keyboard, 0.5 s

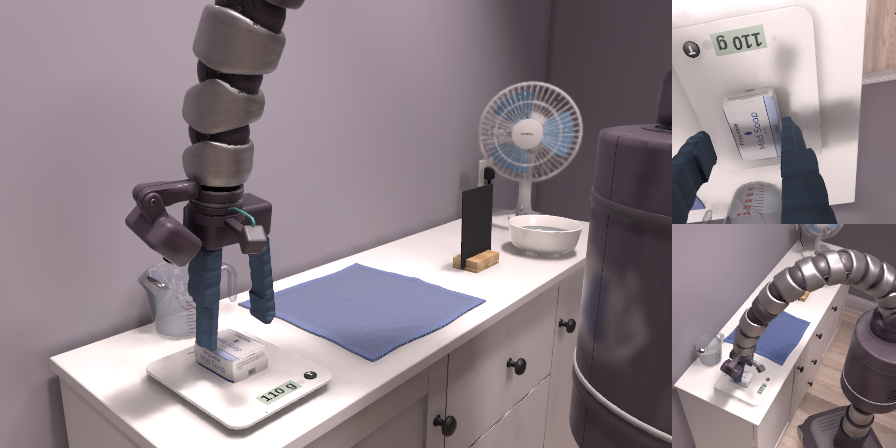R -168 319 669, -13 99 12, -68 0 -73, 78. Camera 396, 0 24 97, 100 1 0

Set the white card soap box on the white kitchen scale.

> d7 r75 s7
